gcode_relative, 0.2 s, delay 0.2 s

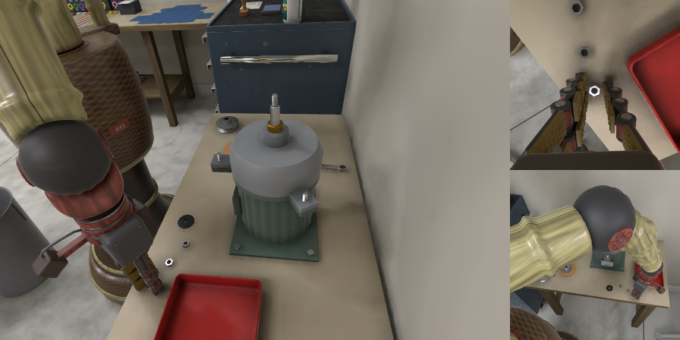R 575 -239 741, 0 0 -100, 100 -7 0, 20. Camera 881 -316 1191, -45 60 -66, 83 55 -6

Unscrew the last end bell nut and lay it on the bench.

G91 G1 X0.0 Y0.2 Z44.3 A0.0 B0.0 C-9.1 S17.0
